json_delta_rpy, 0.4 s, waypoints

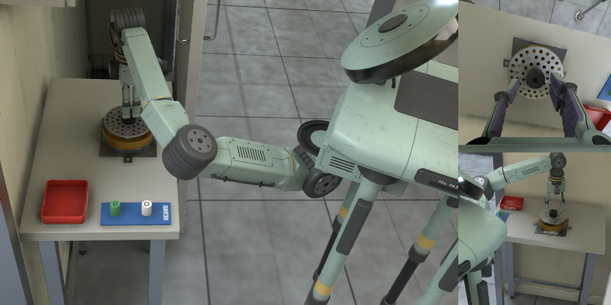R 745 -4 972, 0 0 -100, -62 79 0, 57. Camera 205 1013 1919, 17 -70 -69, -93 -34 12

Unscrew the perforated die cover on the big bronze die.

{"arm": {"position": {"x": -2.1, "y": 1.1, "z": -32.1}, "rotation": {"roll": 0.0, "pitch": -0.1, "yaw": 11.0}, "grip": 0.43}}
